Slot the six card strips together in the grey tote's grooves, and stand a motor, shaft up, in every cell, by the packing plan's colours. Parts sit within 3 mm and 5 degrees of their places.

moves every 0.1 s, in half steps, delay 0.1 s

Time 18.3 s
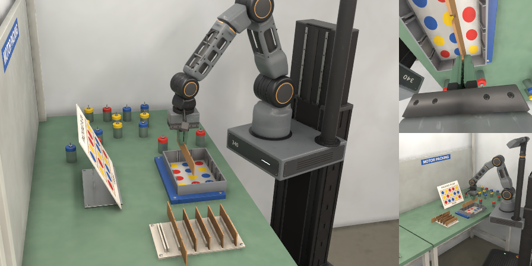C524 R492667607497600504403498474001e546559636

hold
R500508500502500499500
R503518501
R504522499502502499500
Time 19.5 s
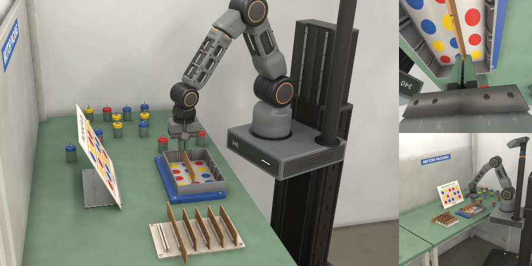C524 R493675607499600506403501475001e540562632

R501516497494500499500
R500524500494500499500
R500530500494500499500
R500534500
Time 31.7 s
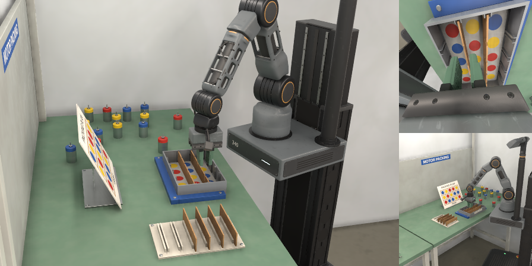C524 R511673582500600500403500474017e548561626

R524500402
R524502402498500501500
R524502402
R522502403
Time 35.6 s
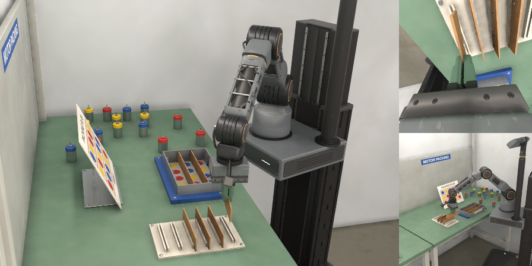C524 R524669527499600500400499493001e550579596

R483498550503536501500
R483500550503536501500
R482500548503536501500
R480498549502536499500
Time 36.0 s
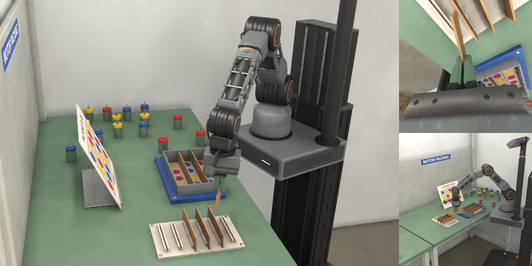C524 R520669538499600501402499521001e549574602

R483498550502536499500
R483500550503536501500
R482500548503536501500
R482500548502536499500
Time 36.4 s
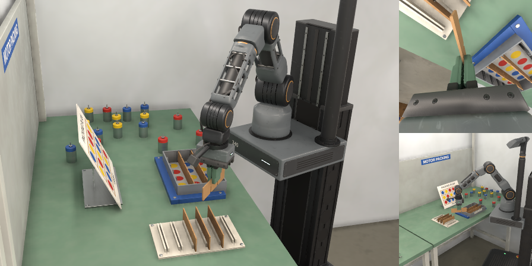C524 R516668549500600503412499548001e548570608

R483498550502536499500
R483498550502534499500
R482500548502536499500
R482500548502536499500
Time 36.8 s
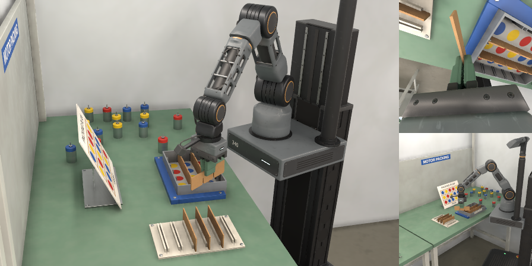C524 R512668560502600504428499570001e547567614

R483500550502536499500
R483500550502536499500
R482500548502536499500
R483504547501534497500
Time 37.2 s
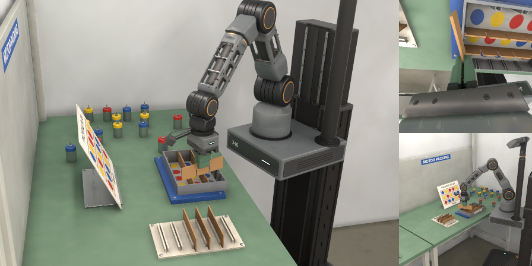C524 R508669571504600504451499587001e546564619

R486514540499530498500
R489520531500526500500
R495514518502516499500
hold
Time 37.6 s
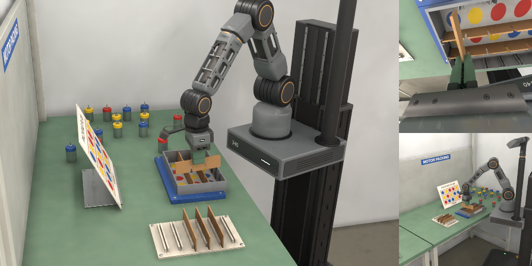C524 R505671580506600502473500596001e544564623

hold
R499500498
R500502500
R501506502
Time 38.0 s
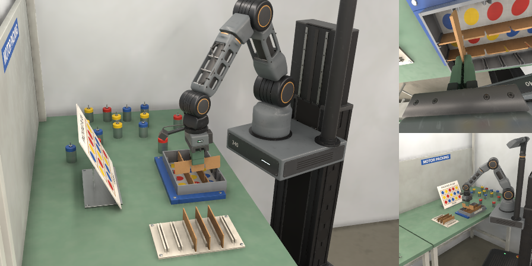C524 R505672581507600502475499597001e543564623

R503510501499500498500
R502512499
R500514500
R497512499
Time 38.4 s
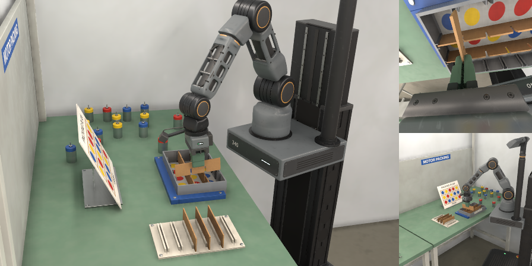C524 R505674581507600502475500597001e543565622

R494508499
R497508499499500506500
R500512500498500511500
R502520499498500511500
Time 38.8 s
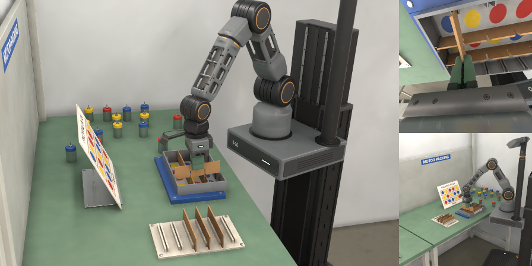C524 R505676581506600502475500597001e542565621

R503526501497500509500
R501532502
R501534502
R500530500
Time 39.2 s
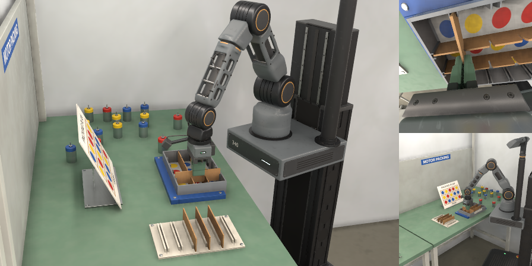C524 R505683581499600500475500597001e541566619

R500522500500500500516
hold
R500502500
hold
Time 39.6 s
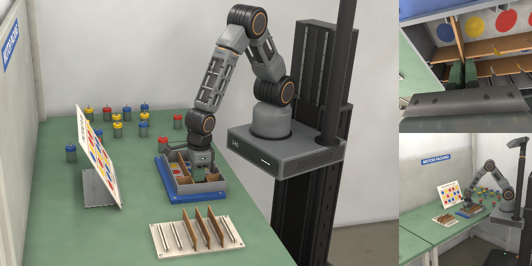C524 R505686581499600500475500597009e539569617

hold
hold
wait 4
R500472500500496500500
R501446497500492500500
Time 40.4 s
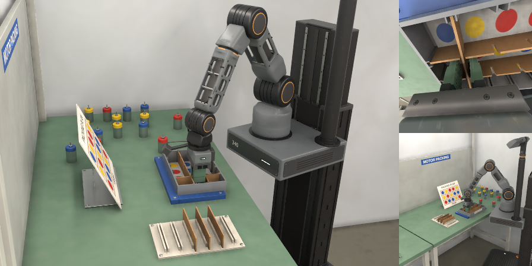C524 R505686581499600500475500597017e539569617

R504446485500480500500
R506460469500468500500
R507474460500464500500
R508482454500464500500
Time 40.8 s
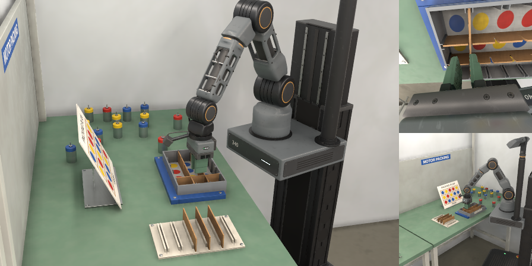C524 R506677579499600500464500593017e544565620

R508490451502462499500
R508496451500462500500
R508498451500464500500
R510500450499464498500
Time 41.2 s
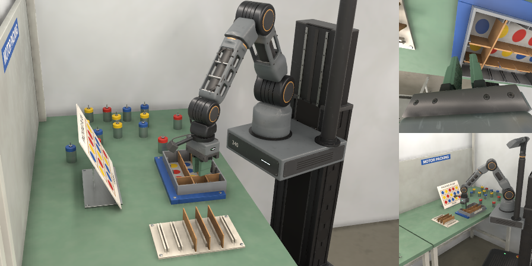C524 R508673567499600500436499577017e545566616

R510500450499464498500
R510500450500464500500
R508500451500464500500
R508502451500462500500
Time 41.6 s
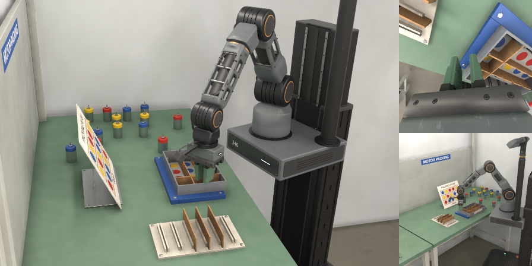C524 R510673556500600500417500556017e545570610

R511502452500462500500
R510500450498464501500
R508500451499464498500
R508500451499464498500
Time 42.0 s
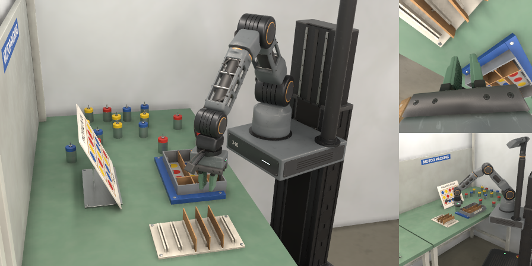C524 R513673545499600500405499530017e545574604

R510500450500464500500
R510502450498462501500
R508508451500462500500
R508512454500464500500
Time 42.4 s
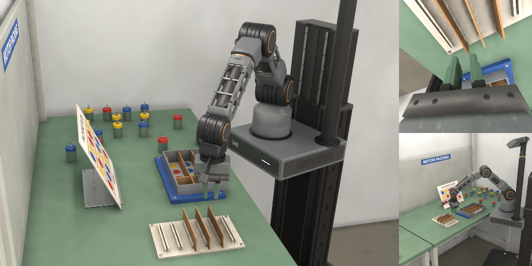C524 R515673534500600499400500501017e545579598

R506522462500468500500
R507528474500474500500
R503520486497484499500
hold
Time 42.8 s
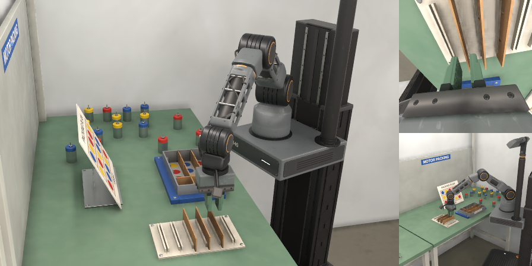C524 R516678525500600500403500477017e545586592

R498500501500500500500
hold
hold
R505508482
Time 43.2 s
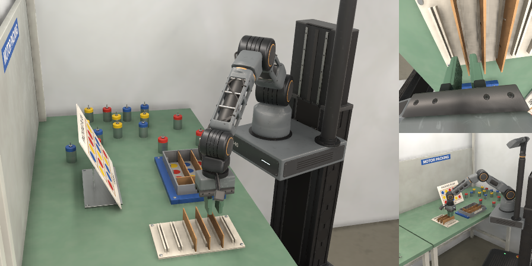C524 R516679525500600500403500474017e545587591

R508518466
R507532471
R504536488
R501522497
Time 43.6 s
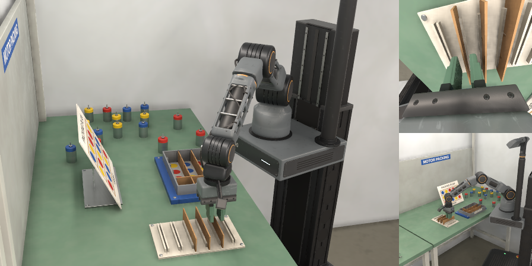C524 R517682520500600500403500474017e545592588

R500508500
hold
R501500502500500500482
hold
hold
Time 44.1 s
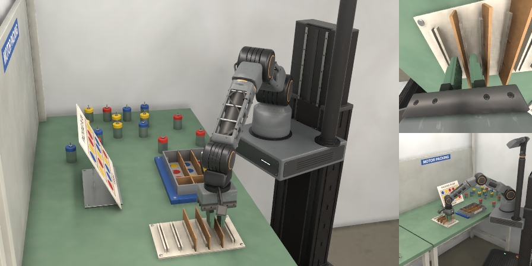C524 R518686519500600500403500474017e545594587

hold
hold
hold
hold
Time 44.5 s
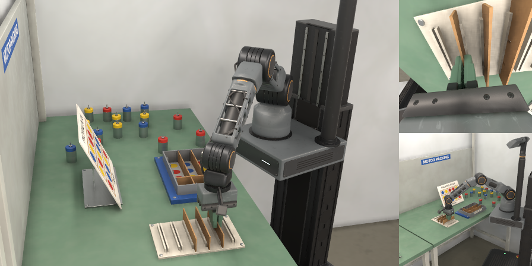C524 R518686519500600500403500474002e545594587

hold
R499472498
R498444501500502500500
R497432507501508502500
R496436515501516502500
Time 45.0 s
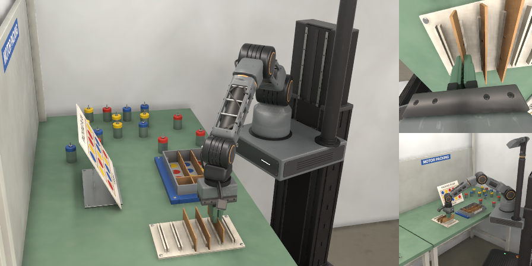C524 R518679519500600499403500475001e545591588

R492452532502526499500
R490472550502532499500
R488486558503536501500
R488494561503536501500
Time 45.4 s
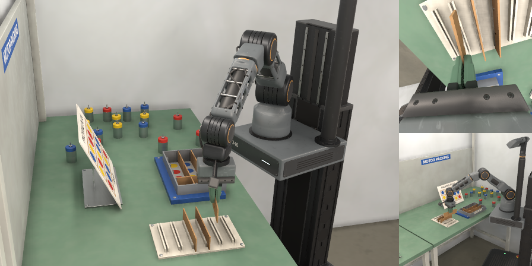C524 R516669526500600500400500493001e546582595

R486498562503536501500
R486498562504536499500
R488500561503536498500
R488500561502536499500
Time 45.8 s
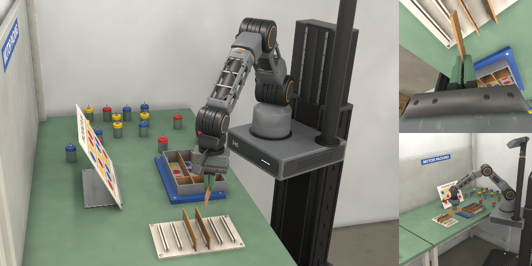C524 R513668540500600502402500521001e546575602

R488498561502536499500
R488498561502536499500
R487500559503536501500
R488500561504536499500
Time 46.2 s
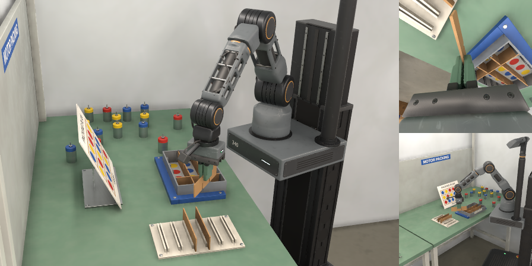C524 R510668553502600503412500547001e545570610

R488500561503536498500
R488498561502536499500
R488498561502536499500
R488500561502536499500
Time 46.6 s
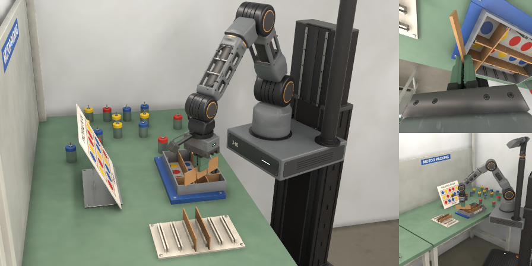C524 R508668567504600504429500570001e545566617

R487500559502536499500
R486500562502536499500
R488500561501536497500
R488502558501536497500
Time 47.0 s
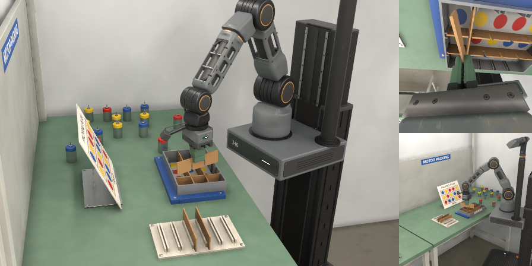C524 R505668580506600503451500587001e545563624

R489512548502532499500
R493522536502524499500
R496516519502514499500
R499504506
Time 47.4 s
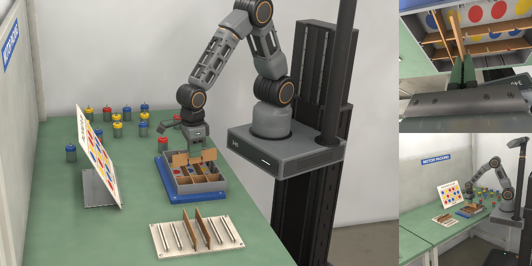C524 R503671591508600502473500596001e544562628

hold
R500500500
hold
R500506500
R500512500
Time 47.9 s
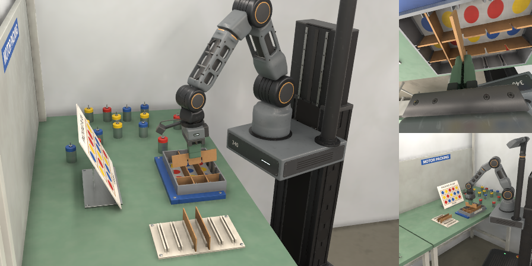C524 R502672592508600502475500597001e543562628

R501516502
R501514502
R497510499
R494508499499500503500
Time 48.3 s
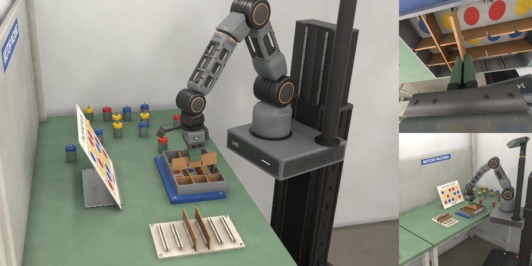C524 R502675592508600502475500597001e542563627

R496510501497500507500
R500514500498500511500
R503520501498500511500
R503526501498500508500
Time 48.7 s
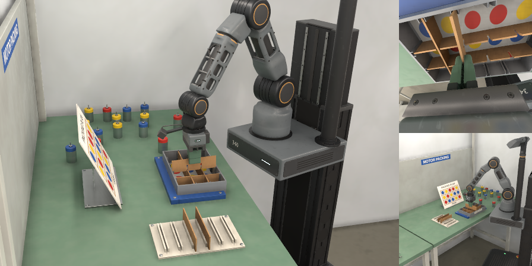C524 R502677592502600501475500597001e542563626

R503532501
R503534501
R500530500
R500522500498500501516
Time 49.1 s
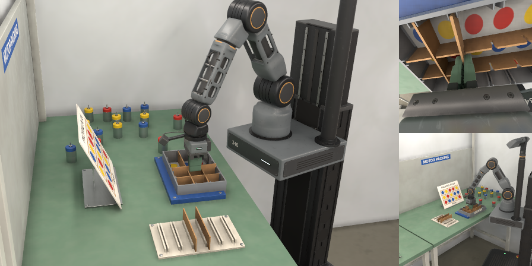C524 R503684592500600500475500597001e539565624

R501510502
R501502502500500500500
R500500500
hold
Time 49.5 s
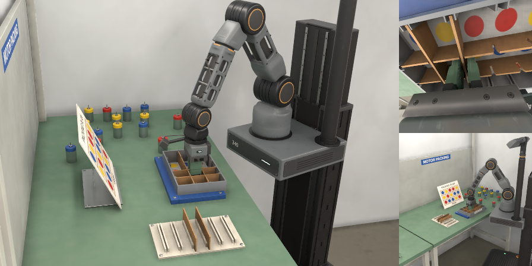C524 R503686592500600500475500597011e538567622

hold
hold
R500500500
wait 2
R500472500500498500500
R499446496500492500500
R501444480500480500500
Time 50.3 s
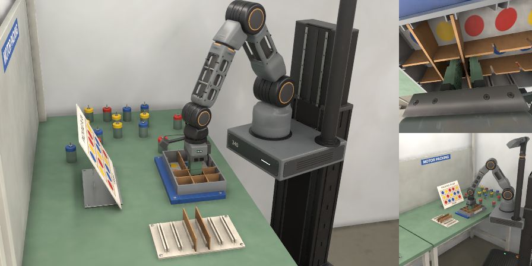C524 R503684592500600500474500597017e539565623

R502456460500468500500
R503472447500464500500
R504484442500462500500
R503494440500462500500
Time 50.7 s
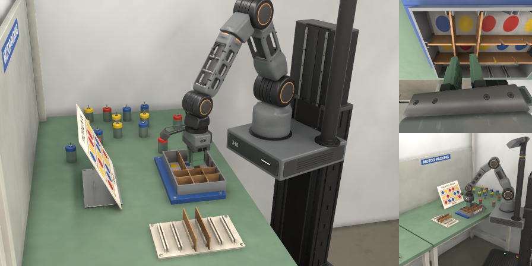C524 R503675586499600500457500590017e544563625

R502498438500464500500
R502498438500464500500
R505500439499462498500
R505500439499462498500
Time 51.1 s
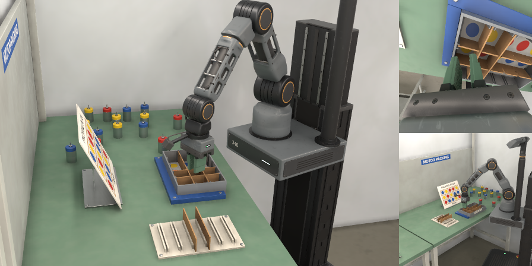C524 R504673571499600500431499572017e543566618

R503500440500464500500
R502502438500464500500
R504502437500462500500
R505500439500462500500
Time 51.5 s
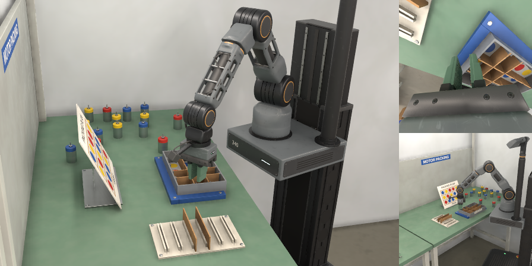C524 R505673557500600500413500550017e542571610

R503500440498464501500
R503500440497464499500
R504500437499462498500
R504502437500462500500
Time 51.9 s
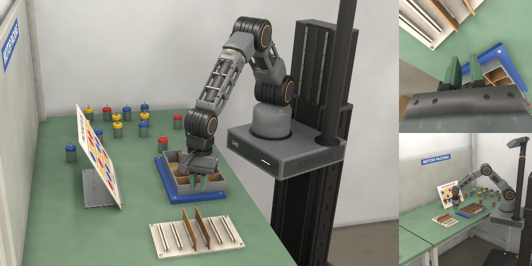C524 R506673544500600500403500523017e542576603

R503502440500464500500
R503504440500464500500
R504510442498464501500
R505524453498468501500
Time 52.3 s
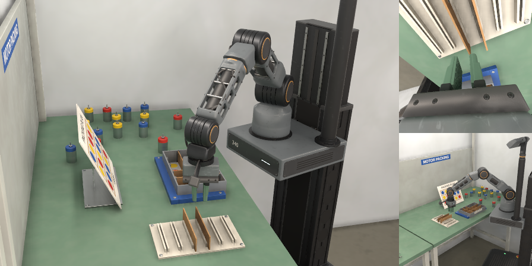C524 R507673530500600500400500494017e541584595

R502532467500474500500
R499522484500484500500
hold
hold
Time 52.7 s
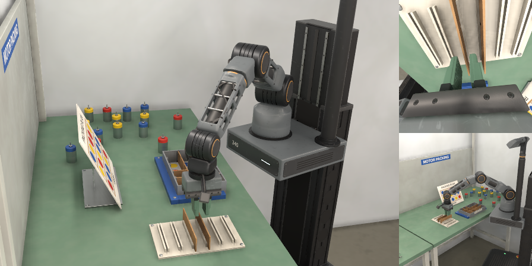C524 R507679522500600500403500474017e541592590

hold
R500500500
R503504491
R508510473
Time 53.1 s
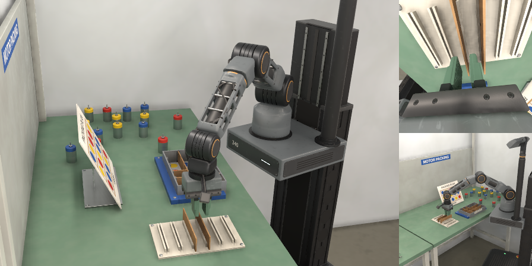C524 R507679522500600500403500474017e541592590

R511522469
R507534481
R501532494
R499516498
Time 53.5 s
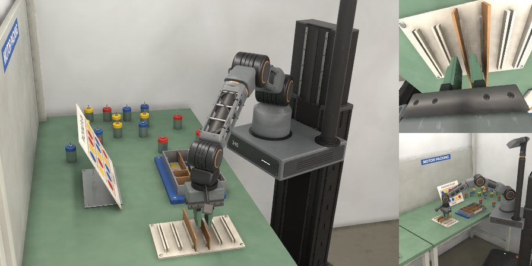C524 R509684517500600500403500474017e541598586

hold
hold
R500500500499500498482
hold
hold
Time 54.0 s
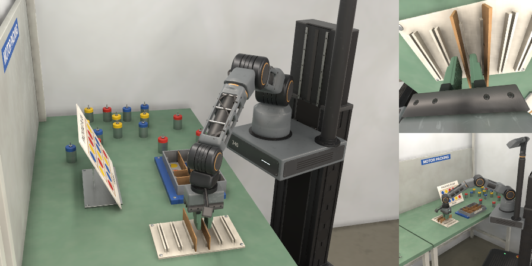C524 R509685517500600499403500474017e540599586

hold
hold
hold
hold
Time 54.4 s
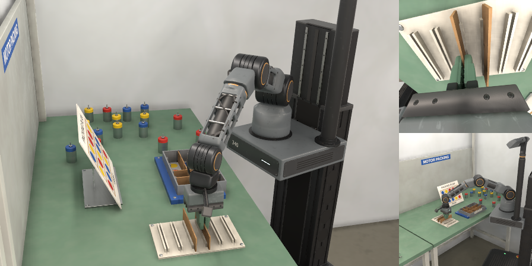C524 R509685517500600499403500474002e540599586

hold
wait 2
R500472500
R498444501500502500500
R498432508501508502500
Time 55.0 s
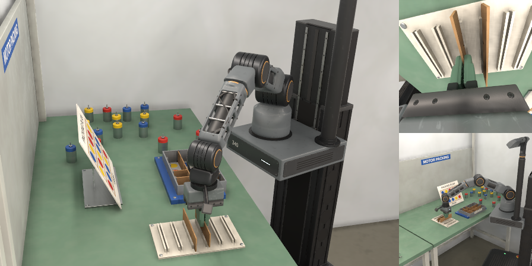C524 R509681517500600499403500474001e541598586

R498436518503516501500
R497452538502526499500
R492472560502532499500
R492488570503536501500
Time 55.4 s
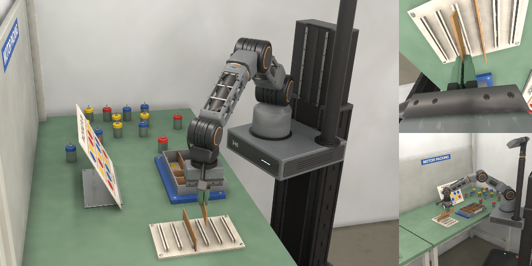C524 R508669523500600500401500490001e542589591

R493496572503538501500
R493498572503536501500
R491498573502536499500
R490500572502536499500
